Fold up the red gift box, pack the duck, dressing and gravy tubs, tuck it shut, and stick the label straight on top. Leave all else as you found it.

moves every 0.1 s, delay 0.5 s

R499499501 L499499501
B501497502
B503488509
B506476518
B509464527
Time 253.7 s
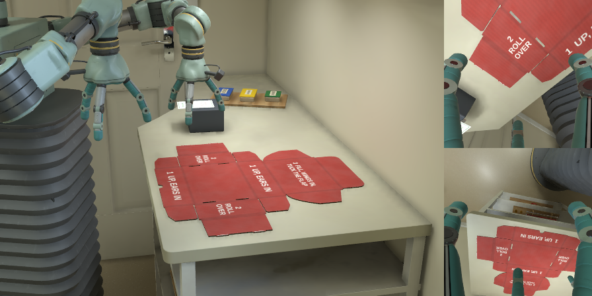C521 R439603554500600500513500599142t500418647i571541647m429541647e406569497 L480626640500600500487500401142t500582647i571459647m429459647e454567706

B511454533
B513446539
B515441544
B517438547
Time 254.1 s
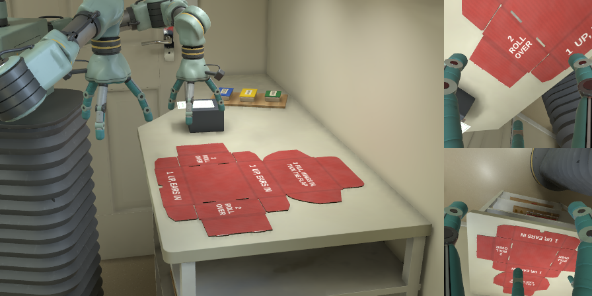C521 R441603553500600499510501599142t500418647i571541647m429541647e410569493 L480626640500600499490499401142t500582647i571459647m429459647e452567704

B517437547
B516439545
B515444541
B513452536
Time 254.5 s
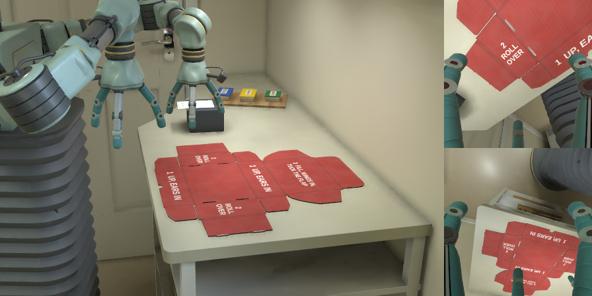C521 R451604539500600500500500600142t500418647i571541647m429541647e427569479 L481626631500600500500500400142t500582647i571459647m429459647e446567692

B510460530
B507471522
B504483513
hold
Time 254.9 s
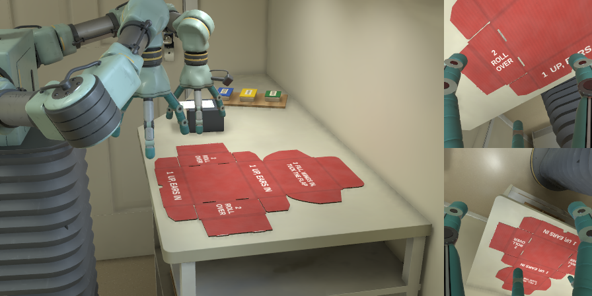C521 R466604527500600500487500599142t500418647i571541647m429541647e449569464 L483626622500600500513500401142t500582647i571459647m429459647e441567679

hold
hold
hold
hold
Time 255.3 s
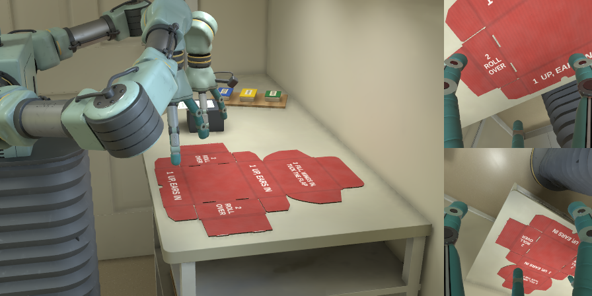C521 R474604522500600500480500598142t500418647i571541647m429541647e462569459 L485626617500600500520500402142t500582647i571459647m429459647e438567672

hold
hold
hold
hold
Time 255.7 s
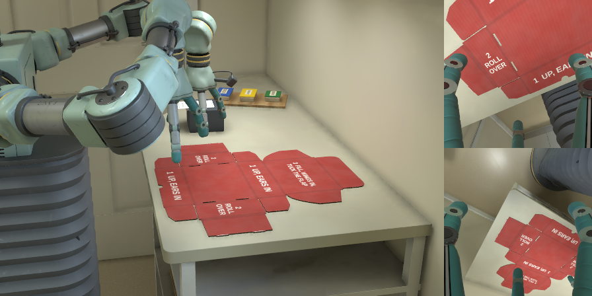C521 R474603523500600500480500598142t500418647i571541647m429541647e462569458 L484626618500600500520500402142t500582647i571459647m429459647e438567672

Lt500497502i498501501m502501501
Lt500473509i489505505m510506505
Lt500440509i470515510m529517510
Lt500414496i450525508m548528508
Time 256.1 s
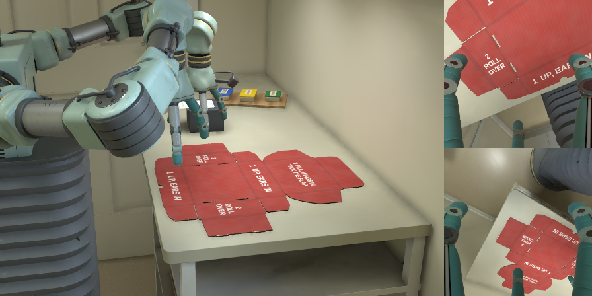C521 R474604522500600500480500598142t500418647i571541647m429541647e462569458 L485626618500600500520500402142t500582647i571459647m429459647e439567671

Lt500411475i452524504m546527504
Lt500441474i468516500m530518500
Lt500472482
Lt500493494m505504499
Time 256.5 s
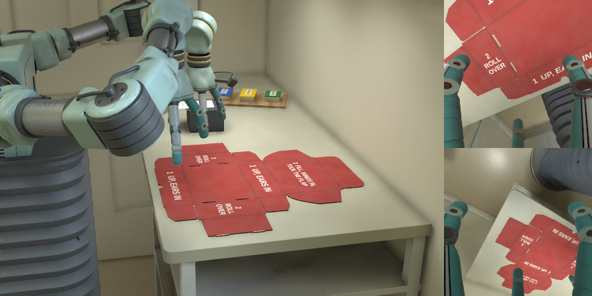C521 R474604522500600500480500598142t500418647i571541647m429541647e462569458 L485626618500600500520500402097t500541657i554467654m445468654e439567671

Lt500503502i495504494m507504494
Lt500519513i496505480m506503480
Lt500529516i500504462m504501462
Lt500527513i506500459m495497462
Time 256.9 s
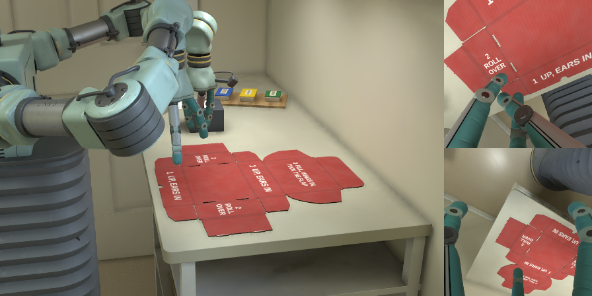C521 R474603522500600500480500598142t500418647i571541647m429541647e462569458 L485626618500600500520500402033t500469632i516486656m481490656e439567671

Lt500521509i507496471
Lt500514505i501497487m498496486
Lt500504500i503498497m497497495
Li502499498m498498496
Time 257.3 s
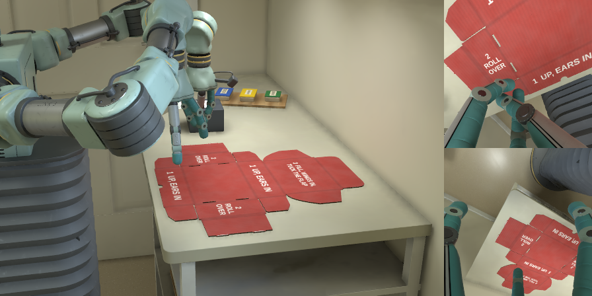C521 R474604522500600500480500598142t500418647i571541647m429541647e462569458 L485626618500600500520500402011t500480640i509495638m491496637e439567671

Rt500503501i499499501m501499501
Rt500527509i493497504m506496504
Rt500560509i473487509m526485509
Rt500586496i453477509m545473509
